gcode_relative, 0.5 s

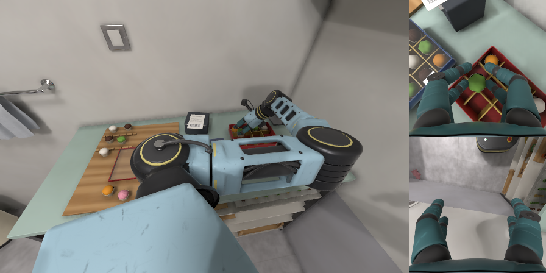R 484 -205 243, 0 0 -100, 0 100 0, 112, tips 19 -66 131, 19 66 131, -19 66 131, -19 -66 131. L 428 527 90, -27 47 -84, 87 50 0, 20, tips 19 19 130, 19 -17 129, -19 -24 131, -19 22 131. Base. Head 70 44. Camera 83 77 559, 25 67 -70, 94 -35 0

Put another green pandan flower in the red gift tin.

T2 G91 G1 X-3.9 Y9.6 Z-26.7 A0.5 B-0.1 C0.5 S19.7
